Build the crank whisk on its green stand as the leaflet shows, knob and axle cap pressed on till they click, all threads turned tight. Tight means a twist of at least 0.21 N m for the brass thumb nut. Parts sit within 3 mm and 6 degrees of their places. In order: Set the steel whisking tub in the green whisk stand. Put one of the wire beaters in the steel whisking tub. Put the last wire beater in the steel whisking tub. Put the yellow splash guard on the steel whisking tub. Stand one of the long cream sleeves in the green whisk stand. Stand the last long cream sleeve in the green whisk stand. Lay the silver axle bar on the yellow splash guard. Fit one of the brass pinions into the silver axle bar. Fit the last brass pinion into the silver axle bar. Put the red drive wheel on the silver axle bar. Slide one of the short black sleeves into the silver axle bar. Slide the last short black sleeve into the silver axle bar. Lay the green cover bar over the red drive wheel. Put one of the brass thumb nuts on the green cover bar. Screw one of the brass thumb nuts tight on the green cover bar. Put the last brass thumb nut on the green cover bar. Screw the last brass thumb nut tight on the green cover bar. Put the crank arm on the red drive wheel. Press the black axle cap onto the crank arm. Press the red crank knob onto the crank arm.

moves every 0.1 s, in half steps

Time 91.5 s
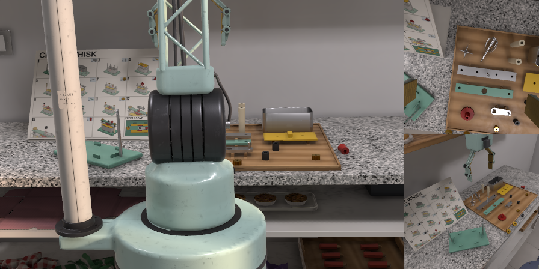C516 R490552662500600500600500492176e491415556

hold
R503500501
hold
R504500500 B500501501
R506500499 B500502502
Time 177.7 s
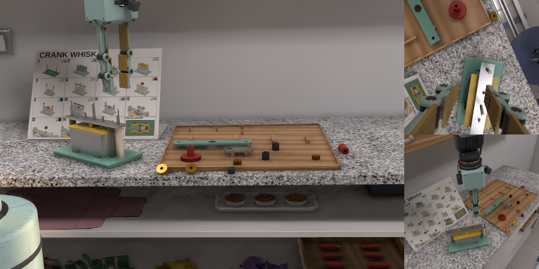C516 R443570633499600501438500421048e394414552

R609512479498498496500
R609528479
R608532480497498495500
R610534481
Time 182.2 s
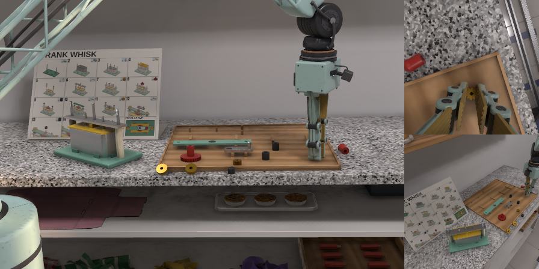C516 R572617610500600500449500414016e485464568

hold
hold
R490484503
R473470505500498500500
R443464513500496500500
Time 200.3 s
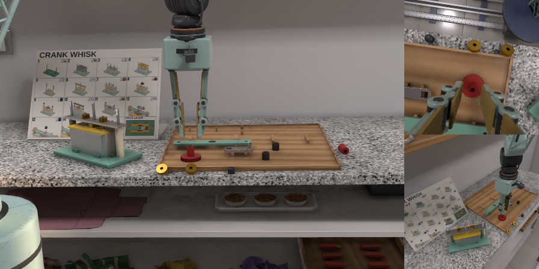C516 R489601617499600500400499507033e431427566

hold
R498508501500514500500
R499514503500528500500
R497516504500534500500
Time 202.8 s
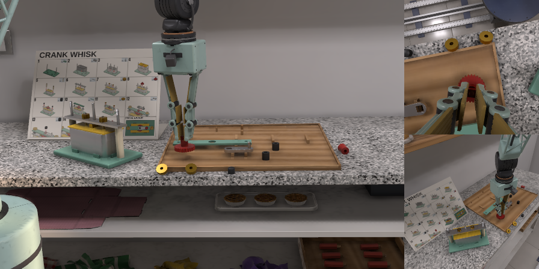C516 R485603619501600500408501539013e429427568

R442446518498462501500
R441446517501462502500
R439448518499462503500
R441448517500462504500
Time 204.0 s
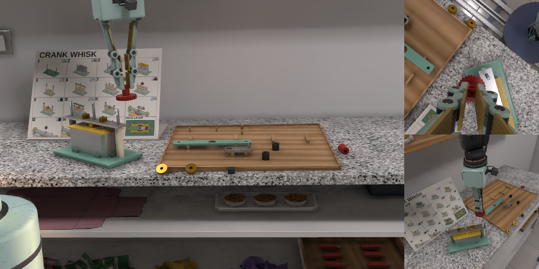C516 R446569630502600500410502456013e395413550

R433482519500464504500
R429494521499462503500
R428508523499462503500
R427516522500464504500
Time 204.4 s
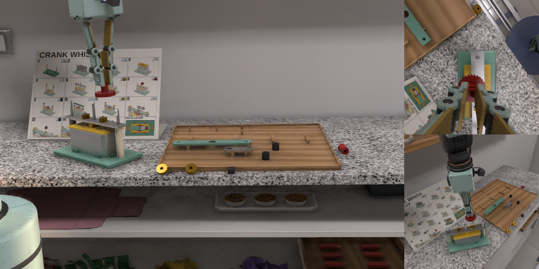C516 R429568635503600499428502430013e389412549

R442518516501472506500
R460516510503482505500
R481510506502490504500
hold
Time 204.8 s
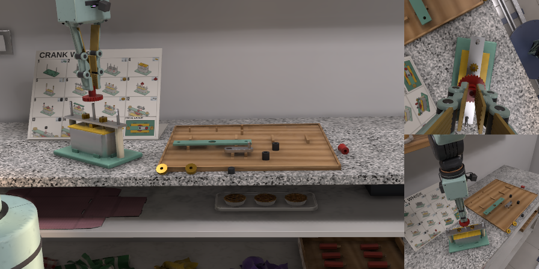C516 R422571637502600500437501422013e387413551

R500502500499500503500
hold
hold
R500506500
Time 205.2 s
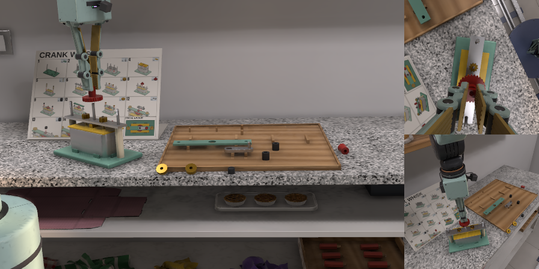C516 R422571637500600500437500422013e388413551

R500514500
R500516500
R500512500
hold
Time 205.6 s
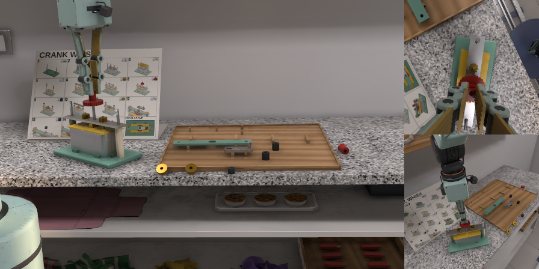C516 R422574637500600500437500422013e389413553

hold
hold
R500516500
R500532500
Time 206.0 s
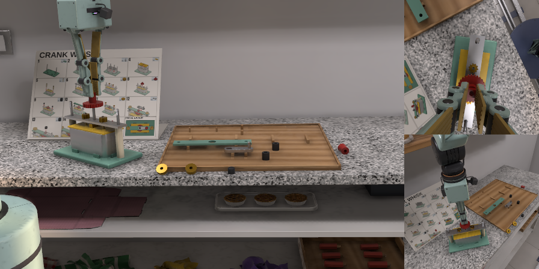C516 R422575637500600500437500422013e389413554

R500540500
R499538498
R500534500
R500524500
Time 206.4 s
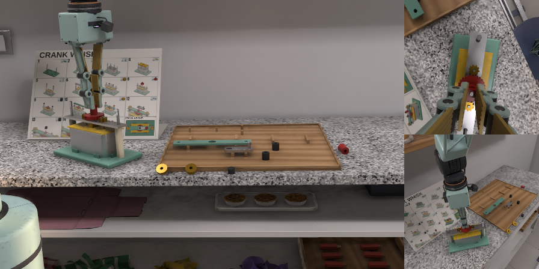C516 R422584637500600500437500422013e391415560

R500512500
hold
hold
R500502500500500500526
hold
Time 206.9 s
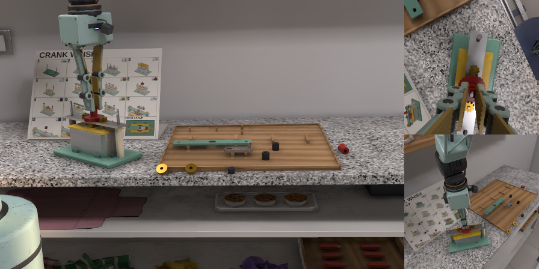C516 R422585637500600500437500422013e392416561

hold
hold
hold
hold
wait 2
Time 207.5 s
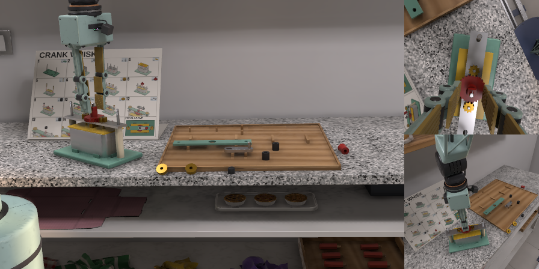C516 R422585637500600500437500422040e392416561

R502480499
R508458498
R532442492
R558440489500498500500
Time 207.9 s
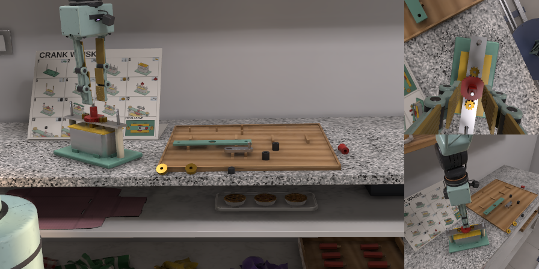C516 R425578637501600500437501422040e390414555

R580450484
R595466482
R605496479497498499500
R606518476
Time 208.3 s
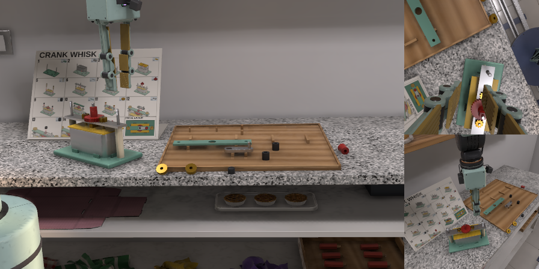C516 R444570633499600501439500421040e396414552

R605530479498498496500
R604532477
R604532477499498494500
R604534477
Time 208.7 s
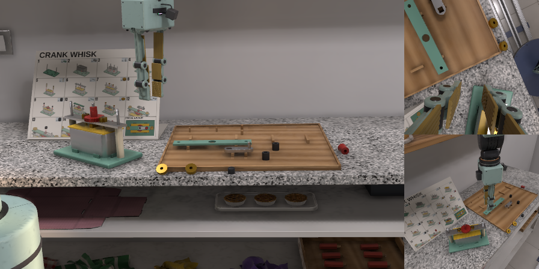C516 R466577628498600501440499420040e409418558

R604534477
R607532478500498496500
R606532476
R604532477499498494500
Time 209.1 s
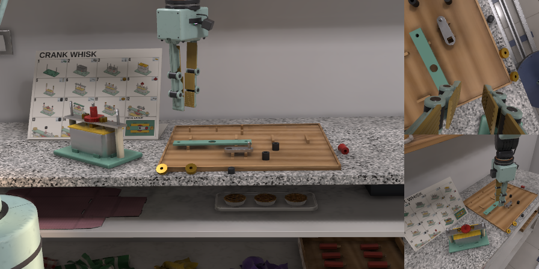C516 R489584623498600501441499419040e424423562

R605532479
R604532477
R604536477500498496500
R602540478
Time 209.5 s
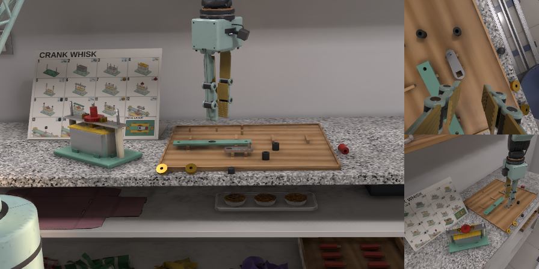C516 R511590619498600500442499419040e440430564

R600548479
R594554480499498494500
R585558481
R573554483
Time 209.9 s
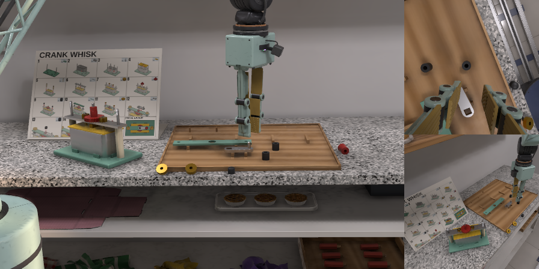C516 R530601615498600500443499418040e456440567

R555544488502498495500
R536534494
R518518495
hold
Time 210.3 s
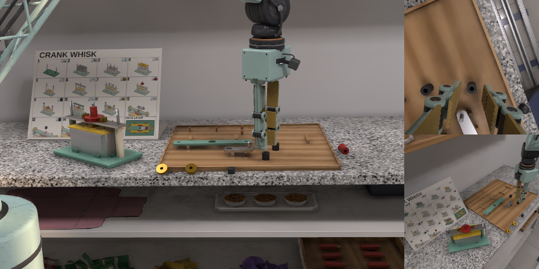C516 R539608613499600500444500417040e464446568

hold
R498500501499500498500
hold
R500502500
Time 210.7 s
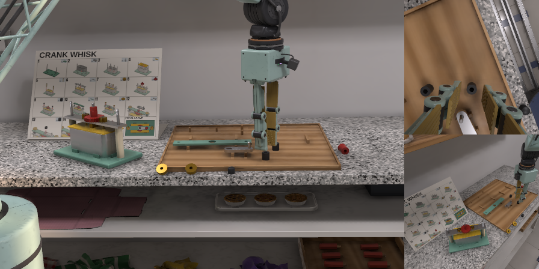C516 R539609613500600500444500417040e463445568

R500516500
R498530501
R498536501
R500530500
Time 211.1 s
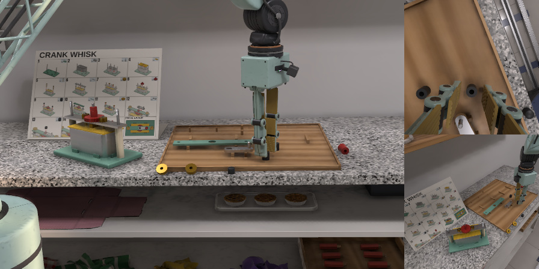C516 R539614613500600500444500417040e465448570

R500520500
hold
hold
hold
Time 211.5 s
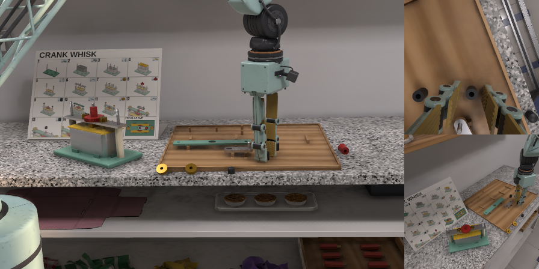C516 R539616613500600500444500417040e466449570

R500500500500500500460
hold
hold
hold
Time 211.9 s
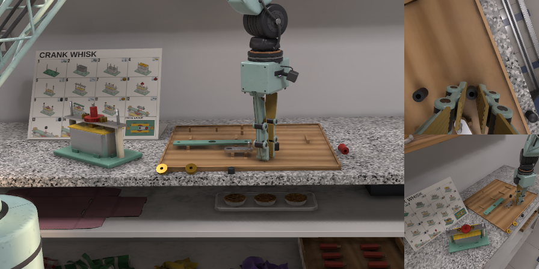C516 R539616613500600500444500417019e466449570

hold
hold
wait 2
R494482501
R486462503
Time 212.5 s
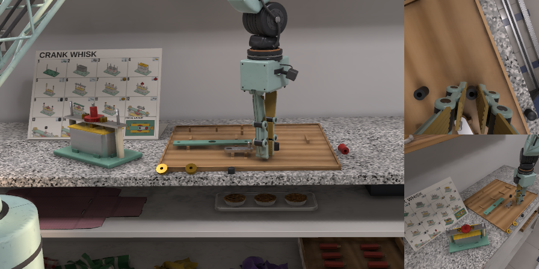C516 R538614613500600500444500417018e465448570

R468440508
R453432514500502500500
R437426519
R428428523
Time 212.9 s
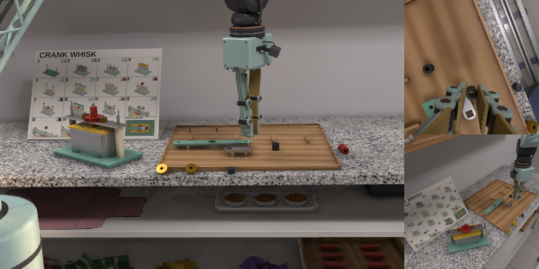C516 R527599616502600501443502418018e453438567

R418438525497502504500
R411450526
R406466529
R402474529500502504500
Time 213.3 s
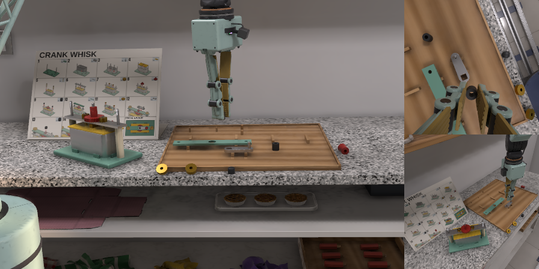C516 R507589622502600500442501419018e437429565

R398480531
R398480531
R398482531
R398482531
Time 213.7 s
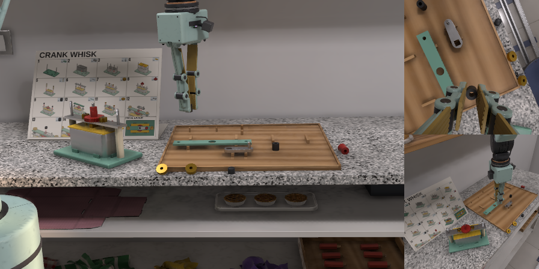C516 R485585628503600500441502419018e423424564

R399482532501502506500
R398482531
R398480531500502504500
R398482531500502504500
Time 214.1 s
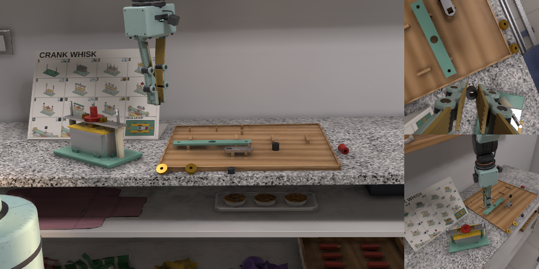C516 R464580635503600500440502420018e410419563

R398482531
R398482531501502506500
R398480531
R398482531
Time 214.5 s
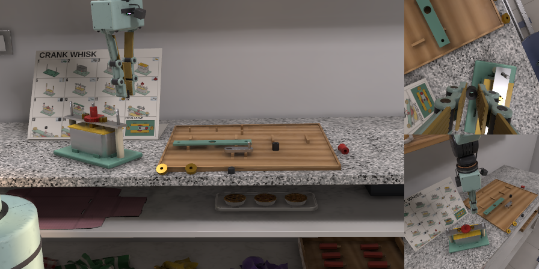C516 R442576641503600500439502421018e399417561

R398484531
R398484531501502506500
R396490532
R398500531
